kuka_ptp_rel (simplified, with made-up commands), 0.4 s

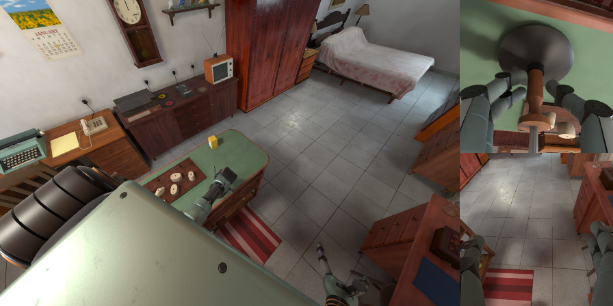R joints -52 0 126 -39 -18 135, 329 -298 244, 85 -18 -50, -23 -97 -3, 126, tips 0 -75 146, 12 74 147, -12 74 147. L joints 4 -2 71 -24 -73 -3, 433 295 57, 6 37 -93, -99 17 0, 22, tips 0 20 146, 12 -19 146, -12 -19 146. Torso joints 830. Base. Head 30 52. Camera 116 12 907, 53 32 -78, 50 -87 -1

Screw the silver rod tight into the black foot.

R: PTP_REL {A1 -0.01, A2 0.02, A3 0.00, A4 -0.03, A5 0.00, A6 0.05}
L: PTP_REL {A1 15.96, A2 3.11, A3 -21.82, A4 10.84, A5 -10.42, A6 46.40}
L: GRIP(15.5)
L: SET_thumb({thumb_x 0.0, thumb_y -4.6, thumb_z 0.0})
L: SET_index({index_x 0.0, index_y 4.3, index_z 0.0})
L: SET_middle({middle_x 0.0, middle_y 4.1, middle_z 0.1})
